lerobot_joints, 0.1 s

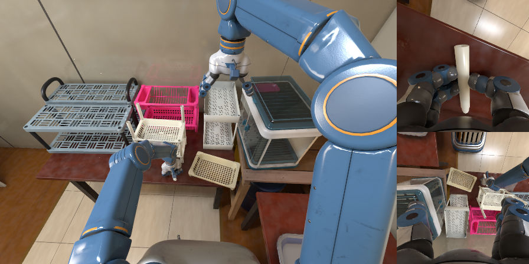R joints -18 34 13 62 -25 94 -61, 505 -58 623, 0 0 -100, 0 100 0, 115, tips 0 -72 116, 15 70 117, -15 70 117. L joints 14 92 8 52 -46 40 -44, 564 176 12, 0 1 -100, -41 91 1, 12, tips 0 19 106, 15 -16 109, -15 -16 109. Torso joints 194. Camera 59 4 918, 67 3 -74, 5 -100 0
{"right_j1.pos": -17.9, "right_j2.pos": 34.0, "right_j3.pos": 12.7, "right_j4.pos": 62.1, "right_j5.pos": -24.6, "right_j6.pos": 94.5, "right_j7.pos": -60.7, "right_grip.pos": 100, "right_thumb_x.pos": 0.0, "right_thumb_y.pos": -71.6, "right_thumb_z.pos": 115.8, "right_index_x.pos": 15.3, "right_index_y.pos": 70.4, "right_index_z.pos": 117.4, "right_middle_x.pos": -15.3, "right_middle_y.pos": 70.4, "right_middle_z.pos": 117.4, "left_j1.pos": 14.1, "left_j2.pos": 91.8, "left_j3.pos": 7.8, "left_j4.pos": 52.2, "left_j5.pos": -45.8, "left_j6.pos": 40.2, "left_j7.pos": -43.7, "left_grip.pos": 10, "left_thumb_x.pos": 0.0, "left_thumb_y.pos": 18.7, "left_thumb_z.pos": 105.9, "left_index_x.pos": 15.2, "left_index_y.pos": -15.5, "left_index_z.pos": 108.8, "left_middle_x.pos": -15.2, "left_middle_y.pos": -15.5, "left_middle_z.pos": 108.9, "t1.pos": 194.5}

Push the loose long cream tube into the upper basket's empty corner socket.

{"right_j1.pos": -17.9, "right_j2.pos": 33.9, "right_j3.pos": 12.7, "right_j4.pos": 62.2, "right_j5.pos": -24.6, "right_j6.pos": 94.4, "right_j7.pos": -60.7, "right_grip.pos": 100, "right_thumb_x.pos": 0.0, "right_thumb_y.pos": -71.6, "right_thumb_z.pos": 115.8, "right_index_x.pos": 15.3, "right_index_y.pos": 70.4, "right_index_z.pos": 117.4, "right_middle_x.pos": -15.3, "right_middle_y.pos": 70.4, "right_middle_z.pos": 117.4, "left_j1.pos": 13.8, "left_j2.pos": 90.3, "left_j3.pos": 7.2, "left_j4.pos": 55.4, "left_j5.pos": -46.0, "left_j6.pos": 38.7, "left_j7.pos": -42.2, "left_grip.pos": 0, "left_thumb_x.pos": 0.0, "left_thumb_y.pos": 8.0, "left_thumb_z.pos": 97.7, "left_index_x.pos": 15.2, "left_index_y.pos": -5.9, "left_index_z.pos": 101.6, "left_middle_x.pos": -15.2, "left_middle_y.pos": -6.0, "left_middle_z.pos": 101.6, "t1.pos": 194.4}
